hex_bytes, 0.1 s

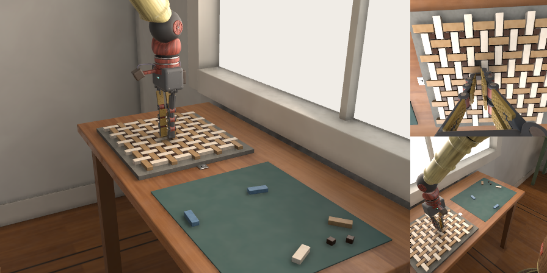R -99 423 1092, 0 100 0, -48 0 88, 12. Camera 469, 0 38 93, 100 0 0

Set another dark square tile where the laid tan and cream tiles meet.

7FD80381E800800800EE8
